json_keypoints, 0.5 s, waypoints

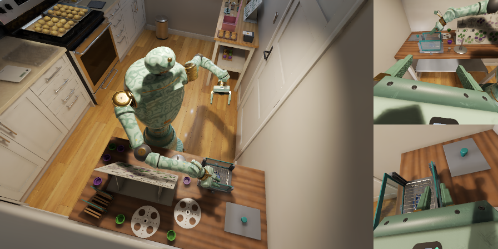R 703 -1 121, 58 50 -64, 66 -75 1, 24. L 312 336 259, 66 -66 -34, -75 -61 -27, 110. Base. Camera 776 -384 1164, -41 38 -83, 60 80 7
{"right": {"points": [633.2, -61.0, 197.0, 688.7, 16.1, 120.5, 717.9, -17.1, 120.9]}, "left": {"points": [232.7, 415.7, 300.5, 263.7, 296.4, 241.9, 360.9, 375.6, 276.4]}, "base": [0.0, 0.0, 0.000]}

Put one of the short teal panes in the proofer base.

{"right": {"points": [639.6, -112.5, 271.9, 695.0, -35.0, 195.5, 724.5, -68.7, 195.9]}, "left": {"points": [233.2, 416.2, 301.2, 263.0, 296.8, 242.2, 361.0, 375.0, 276.6]}, "base": [-0.1, -0.2, 0.001]}
